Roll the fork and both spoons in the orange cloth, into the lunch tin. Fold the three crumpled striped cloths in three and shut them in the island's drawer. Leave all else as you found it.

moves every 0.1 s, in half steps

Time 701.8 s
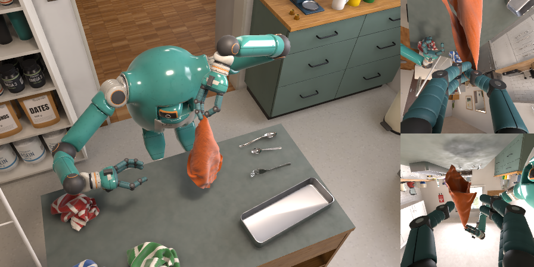C550 R441771432593516533467500594046t500468646i512531647m488531646e352794472 L497712448470574440584491447000t500502644i512500647m488499646e566702527

R506496501502500498500 L503498495506476499500e485496485
R509498502501500496500 L503500495506476499500
R509500502501500496500 L503500493506474497500e481492485
R507496503501500496500 L503496495504474497500e480494481
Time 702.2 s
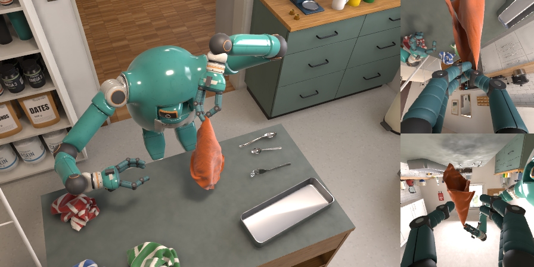C550 R442770433593514533467500594046t500468646i512531647m488531646e353795472 L498712446481576438592492461000t500501643i512500647m488499646e563701524

R506498501 L503500495506476497500
R508498500502500498500 L505502493506476499500e479494484
R508496500501500496500 L505498493506476499500
R509498502 L505500493506476497500e476494482
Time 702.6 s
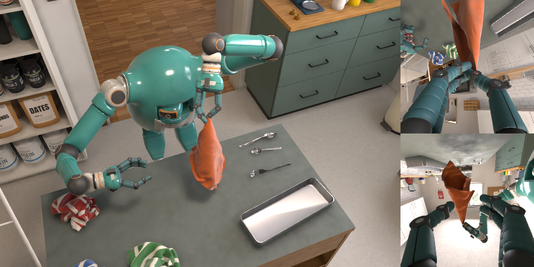C550 R444770433594511533467500594046t500468646i512531647m488531646e354796471 L500712445493579439597492478000t500501643i512500647m488499646e558699521

R509498502502500498500 L503498493506476497500e475498478
R509498502501500496500e512512498 L503500493506476497500
R506498501e516518499 L505500493504476499500
L504498497502484500500
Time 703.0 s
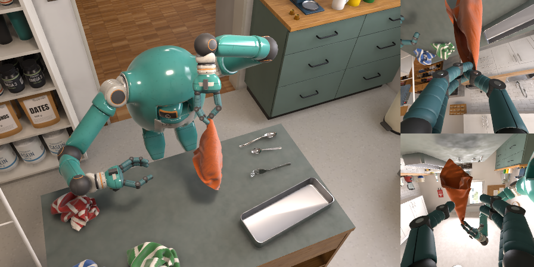C550 R445769433594509533466500594046t500468646i512531647m488531646e356799471 L501712444504581442600492495000t500501643i512502646m488499646e553698517

hold
hold
hold
hold
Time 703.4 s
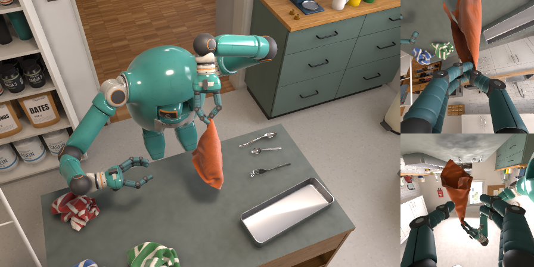C550 R445769433594509533466500594046t500468646i512531647m488531646e357799471 L501712444505581442600492496000t500501643i512502646m488499646e552697517

hold
hold
hold
hold
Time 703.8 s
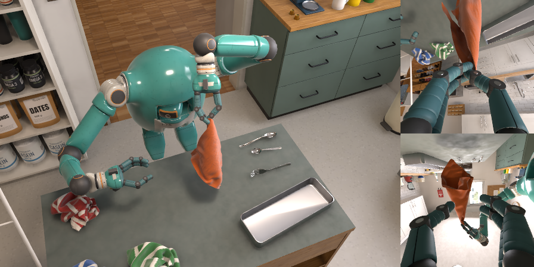C550 R445769433594509533466500594046t500468646i512531647m488531646e357799471 L501712444505581442600492496000t500501643i512502646m488499646e552697517

hold
hold
hold
hold
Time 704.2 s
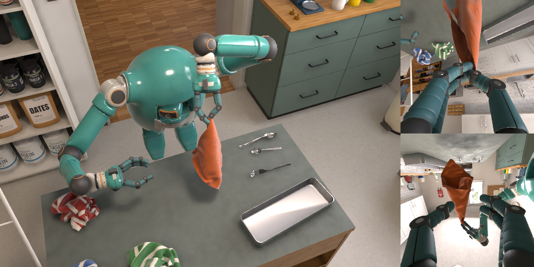C550 R445769433594509533466500594046t500468646i512531647m488531646e357799471 L501712444505581442600492496000t500501643i512502646m488499646e552697517

hold
hold
hold
hold
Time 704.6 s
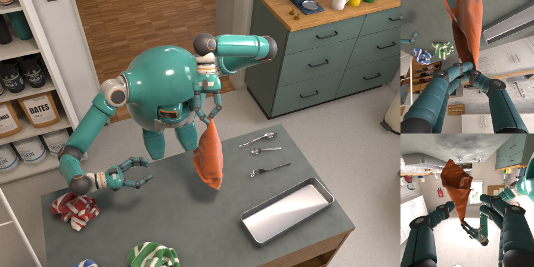C550 R445769433594509533466500594046t500468646i512531647m488531646e357799471 L501712444505581442600492496000t500501643i512502646m488499646e552697517

hold
hold
hold
hold
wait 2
